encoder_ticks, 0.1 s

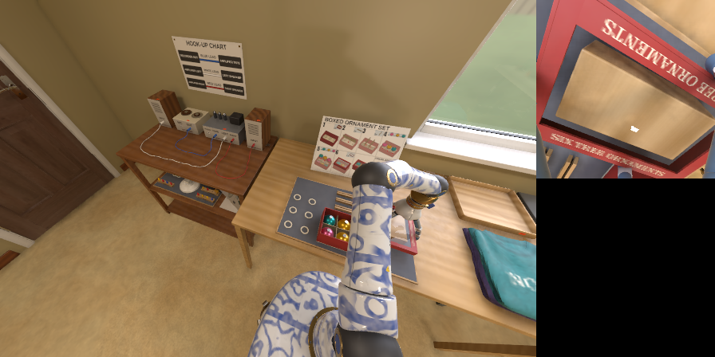R joints -13 65 -58 86 58 64 123, 554 -200 47, -1 -2 -100, -100 0 1, 142, tips 0 -89 142, 78 44 142, -77 44 142. Torso joints 499. Base. Camera 13 179 760, 61 24 -75, 36 -93 0
1899,2788,1383,3021,2710,2770,3442,142,0,-89,142,78,44,142,-77,44,142,499,0,0,2048

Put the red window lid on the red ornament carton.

1895,2771,1373,3022,2697,2782,3447,142,0,-86,144,72,41,145,-70,41,145,499,0,0,2048
